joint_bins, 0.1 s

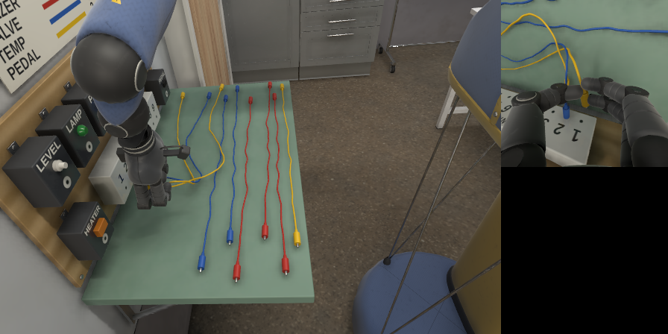R joints 104 1 -125 86 -73 7 81, 807 23 897, 12 -30 -95, -2 95 -30, 1, tips 0 -14 158, 15 4 159, -15 16 161. Torso joints 736. Base. Camera 534 523 1410, 10 -73 -67, -99 -4 -9

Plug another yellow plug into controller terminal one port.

128 127 127 125 129 129 127 0 128 128 128 128 129 129 128 129 129 128 128 128 128
